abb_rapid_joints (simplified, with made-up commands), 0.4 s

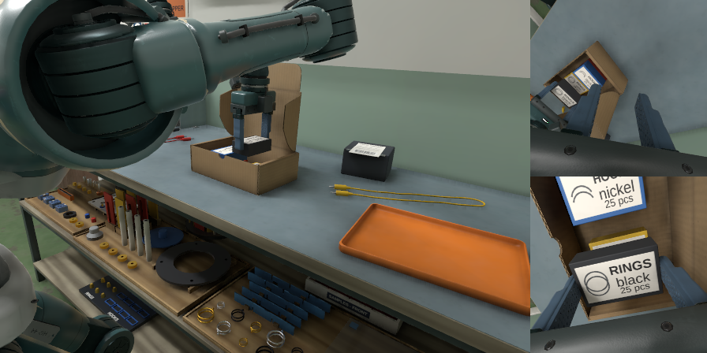R joints 104 15 -104 81 -75 82 -26, 497 -29 103, 0 0 -100, 100 0 0, 84. L joints 119 53 -98 82 123 -96 -16, 487 263 271, 1 -34 -94, 76 61 -21, 40. Torso joints 320. Base. Camera -111 -560 307, 73 59 -34, 64 -77 4
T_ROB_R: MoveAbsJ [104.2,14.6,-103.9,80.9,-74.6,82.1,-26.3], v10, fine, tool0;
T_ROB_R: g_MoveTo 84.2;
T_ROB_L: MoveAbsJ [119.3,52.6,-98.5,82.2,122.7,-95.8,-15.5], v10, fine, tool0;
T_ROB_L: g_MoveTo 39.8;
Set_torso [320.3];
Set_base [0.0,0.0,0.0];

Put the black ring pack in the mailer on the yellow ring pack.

T_ROB_R: MoveAbsJ [100.6,14.2,-105.7,80.5,-77.4,78.8,-26.3], v100, fine, tool0;
T_ROB_R: g_MoveTo 74.7;
T_ROB_L: MoveAbsJ [119.4,52.6,-98.5,82.3,122.7,-95.8,-15.5], v10, fine, tool0;
Set_base [0.1,-0.1,0.0];
